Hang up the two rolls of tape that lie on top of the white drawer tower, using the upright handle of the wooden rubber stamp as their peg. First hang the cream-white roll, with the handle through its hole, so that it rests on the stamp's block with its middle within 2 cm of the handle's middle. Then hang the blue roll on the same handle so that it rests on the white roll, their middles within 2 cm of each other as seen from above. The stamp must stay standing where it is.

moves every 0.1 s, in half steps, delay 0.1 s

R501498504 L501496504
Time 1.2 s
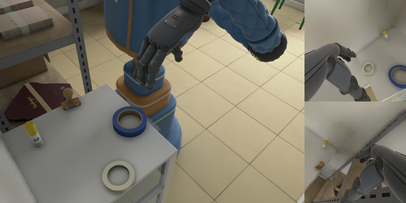C546 R443563439500600500425500434096t517487622i529606624m506607625r482607621e413506519 L507586362500600500575500566096t517513622i529394623m506393625r482393621e582588395

Lt500501499i500498499
Lt500508497i501491496m500495498r500498499
Lt500516492i502484491m500490494r499492495
Lt500520488i502479485m500481487r498485490
Lt500517488i502483487m500481486r498483488
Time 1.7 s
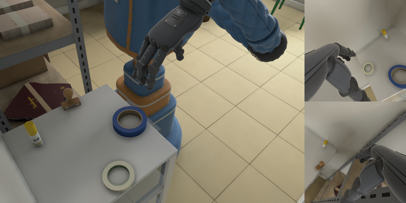C546 R443563439500600500425500434096t517487622i529606624m506607625r482607621e413506519 L508586362500600500575500566096t517520619i530388621m506389623r482391620e582588395

hold
Lt500505495i501495494m500493494r499492494
Lr499494495
hold
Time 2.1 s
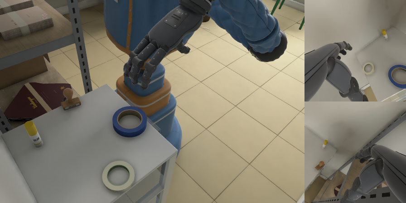C546 R443563439500600500425500434096t517487622i529606624m506607625r482607621e413506519 L508586362500600500575500566096t517536608i532371608m506370609r480374608e582588395

Lt500500499i500500501m500501501r500500499
L496506499t500494504i499506506m500507506r501508507
L491518490t500491509i499512510m500512510r501512510
L483538481t500488509i498514510m500512509r501511509
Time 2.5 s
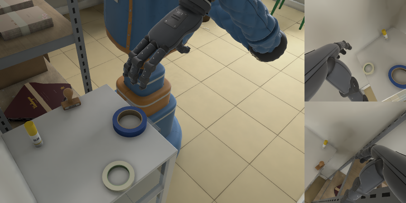C546 R443563439500600500425500434096t517487622i529606624m506607625r482607621e413506519 L507587362500600500575500566096t517536607i532371608m506371609r480372606e582588395

L476556472t500487508i498514510m500512509r501512508
L470572464500498500500t500489506i499512508m500512508r501512507
L466582458t500492503i499506503m500505503r501505503
L463586455497496501500i499506503m500506503r500505503
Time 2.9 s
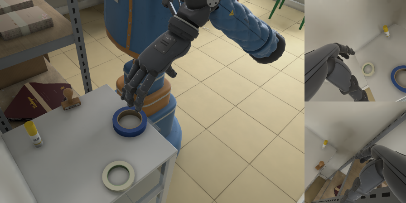C546 R443563439500600500425500434096t517487622i529606624m506607625r482607621e413506519 L502599355500600501575499566096t517521618i530387621m506386621r481387618e582590396

L461586455t500496502i500502501r500502501
L463578460t500494503i500502501m500502501e493452483
L470568464497498501500t500487505i500506502m500503500e491414478
L477562469t500499501i500499500m500501500e480374474
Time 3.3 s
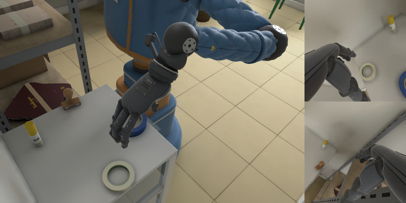C546 R443563439500600500425500434096t517487622i529606624m506607625r482607621e413506519 L494618345501600500574499568096t517515621i529393623m506391624r482392620e581584394

L477562469499496502500i500498499e450360468
L475566468e421380464
L471572469e408430461
R499498502 L472570471e413476463
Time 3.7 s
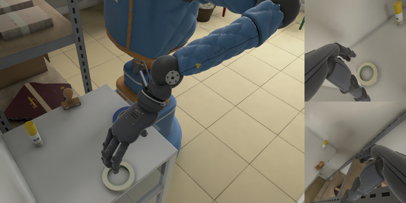C546 R443563439500600500425500434096t517487622i529606624m506607625r482607621e413506519 L488633337501600501572499569096t517513622i529394623m506392624r482392620e570557387

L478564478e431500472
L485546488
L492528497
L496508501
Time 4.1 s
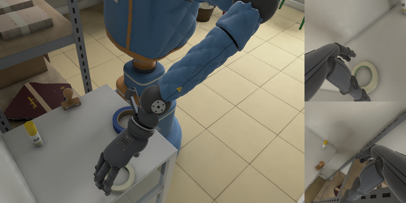C546 R442563439500600500425500434096t517487622i529606624m506607625r482607621e413506519 L484648332501600501572499569096t517514622i529393623m506392624r482392620e556555381

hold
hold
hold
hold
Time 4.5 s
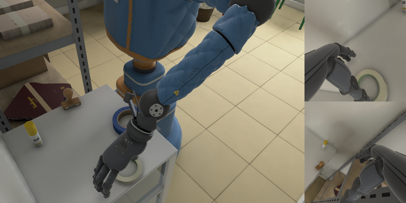C546 R443563439500600500425500434096t517487622i529606624m506607625r482607621e413506519 L483649332500600500572500569096t517514622i529393623m506392624r482392620e555555381

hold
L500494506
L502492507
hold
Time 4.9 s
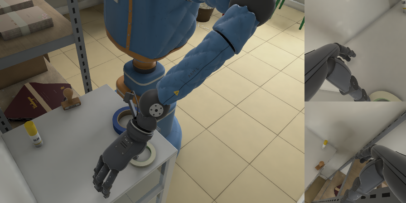C546 R443563439500600500425500434096t517487622i529606624m506607625r482607621e413506519 L483649332500600500572500569096t517514622i529393623m506392624r482392620e555556381

hold
hold
L508494513
L520492526498502499500
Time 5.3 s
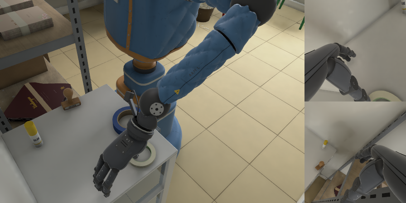C546 R443563439500600500425500434096t517487622i529606624m506607625r482607621e413506519 L483649332500600500572500569096t517514622i529393623m506392624r482392620e555555381

L536492542498508499500
L547492554500510500500
L540496550500508500500e579558534
L530500540500506500500e575592541
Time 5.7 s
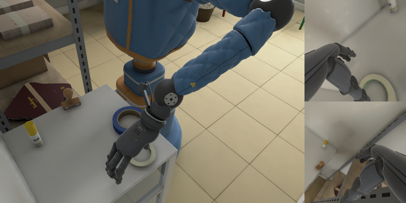C546 R443563439500600500425500434096t517487622i529606624m506607625r482607621e413506519 L491648341500600499576501565096t517514622i529393623m506392624r482392620e569560386

L525500536502506501500e567624551
L522500535500506500500e547624553
L519502530e525578538
L517504523e515536524
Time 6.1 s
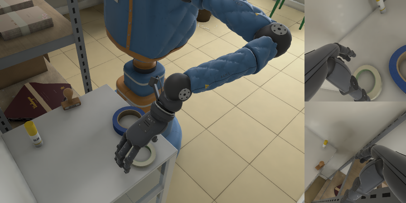C546 R443563439500600500425500434096t517487622i529606624m506607625r482607621e413506519 L497649348499600499578501562096t517514622i529393623m506392624r482392620e584585397

L509500512e506510508
hold
hold
hold
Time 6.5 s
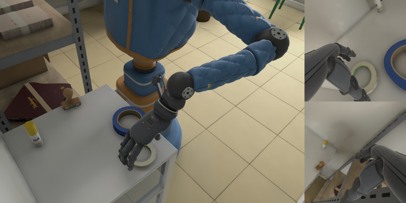C546 R442563439500600500425500434096t517487622i529606624m506607625r482607621e413506519 L498649350500600499578501562096t517514622i529393623m506392624r482392620e586590400

L503512503
L503526503503500499500t500498501i500501501m500502501r500502501
L501526503t500496502i500503502m500504501r500504501
L499520502m500504500r500504501
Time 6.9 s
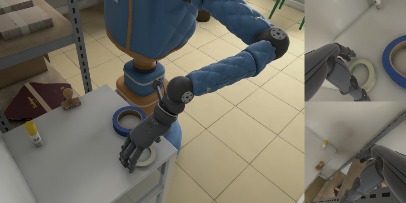C546 R443563439500600500425500434096t517487622i529606624m506607625r482607621e413506519 L499653350501600500578499562096t517513622i529393623m506393624r482393621e586590399

L501510503t500497501i500504501m500504500r500505500
Lt500497501i500501500m500499500
Lt500498501i500501500m500502500
L501498504t500495500i500500499m500503500r500502500
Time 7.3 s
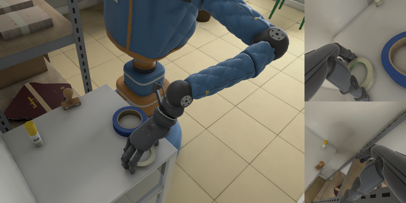C546 R443563439500600500425500434096t517487622i529606624m506607625r482607621e413506519 L499656349500600500578499562094t517509623i528401626m506396625r483399621e585590399

Lt500494500i500504499m500509500r501507500
Lt500491500i500506499m500506500r500505500
Lt500497502i500499500m500499501
Lt500493502i500500501m500497500
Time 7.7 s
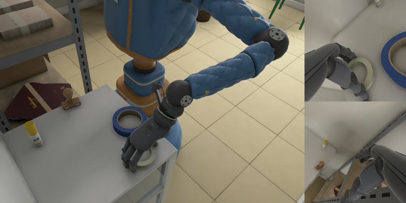C546 R443563439500600500425500434096t517487622i529606624m506607625r482607621e413506519 L499656350500600500578499562085t517505624i528404625m506402624r483404621e585590399

Lt500491502i500505502m500499501
Lm500501500
Lt501491502i499508501m500504500r500501500
Lt501490502m500503500
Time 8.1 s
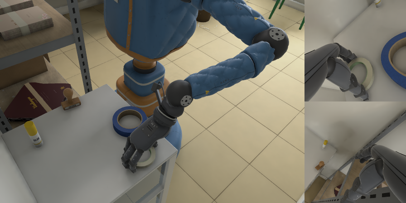C546 R442563439500600500425500434096t517487622i529606624m506607625r482607621e413506519 L498656349500600500578500562085t516504624i528403626m506402625r483404621e585590399

Li500506501
Lt502489502
L503496503
L503486503
L499470504
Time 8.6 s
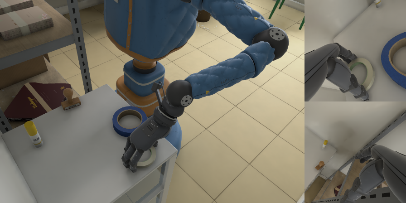C546 R443563439500600500425500434096t517487622i529606624m506607625r482607621e413506519 L499655349500600500578500562085t517504624i528404626m506403625r483405621e585590399

L490446509500502500500
L481430519
L463426532500502500500
L444432544500504500500
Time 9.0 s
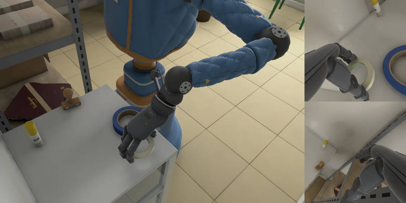C546 R443563439500600500425500434096t517487622i529606624m506607625r482607621e413506519 L495644352500600501579500561085t517505624i528404626m506403625r483405621e586589399

L433446553500504500500
L427460557500504500500e441358443
L424474560500504500500e414354449
L419486567500506500500
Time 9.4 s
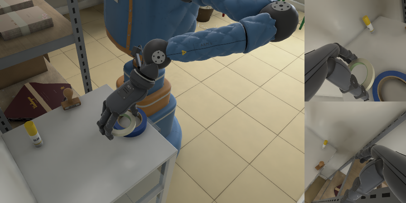C546 R443563439500600500425500434096t517487622i529606624m506607625r482607621e413506519 L480634363501600500581499559085t517505624i528404626m506403625r483405621e577569390

L420492565500506500500
L420494565
L420496565501504503500
L420496565501504503500
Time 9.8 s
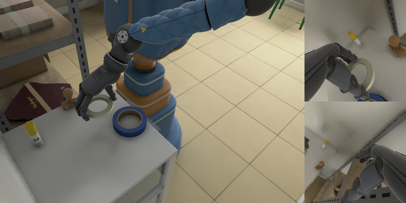C546 R442563439500600500425500434096t517487622i529606624m506607625r482607621e413506519 L463633377501600500583499556085t517505624i528404626m506403625r483405621e555549382

L421498563499504502500
L421498561499504502500
L428498555
L440498549
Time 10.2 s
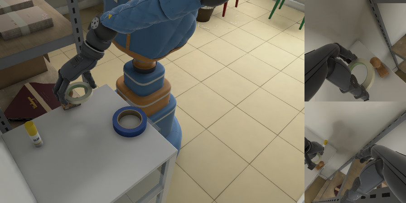C546 R442563439500600500425500434096t517487622i529606624m506607625r482607621e414506519 L445633391500600500585500553085t517505624i528404626m506403625r483405621e532544380

L458500536
L473500522
L487500512
hold
